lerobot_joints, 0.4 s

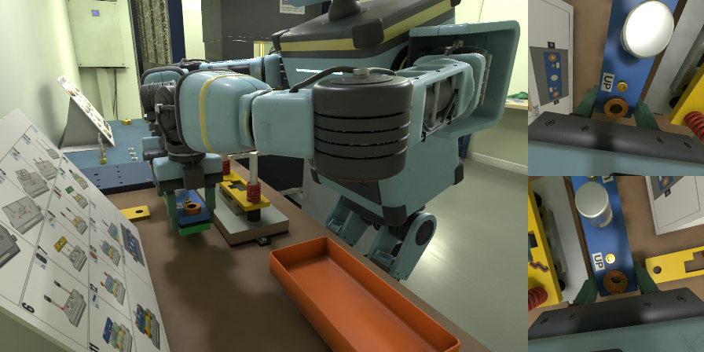R joints 105 37 -92 105 -88 67 -22, 471 -80 939, 0 34 -94, 100 -1 0, 56. L joints 105 25 -90 99 85 -89 -17, 473 83 940, 0 1 -100, -100 1 0, 56. Torso joints 453. Base. Camera 598 614 1226, -43 -83 -35, -89 45 1
{"right_j1.pos": 105.3, "right_j2.pos": 36.7, "right_j3.pos": -92.3, "right_j4.pos": 105.3, "right_j5.pos": -88.4, "right_j6.pos": 67.0, "right_j7.pos": -22.1, "right_grip.pos": 51, "left_j1.pos": 105.5, "left_j2.pos": 25.4, "left_j3.pos": -90.2, "left_j4.pos": 99.4, "left_j5.pos": 84.6, "left_j6.pos": -88.9, "left_j7.pos": -16.7, "left_grip.pos": 51, "t1.pos": 452.8, "forward.pos": 0.0, "left.pos": 0.0, "turn_left.pos": 0.0}

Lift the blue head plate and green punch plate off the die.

{"right_j1.pos": 105.0, "right_j2.pos": 36.9, "right_j3.pos": -92.5, "right_j4.pos": 105.5, "right_j5.pos": -88.8, "right_j6.pos": 66.6, "right_j7.pos": -22.1, "right_grip.pos": 75, "left_j1.pos": 105.2, "left_j2.pos": 25.7, "left_j3.pos": -90.3, "left_j4.pos": 99.6, "left_j5.pos": 84.4, "left_j6.pos": -88.8, "left_j7.pos": -16.3, "left_grip.pos": 75, "t1.pos": 452.7, "forward.pos": 0.0, "left.pos": 0.0, "turn_left.pos": 0.0}
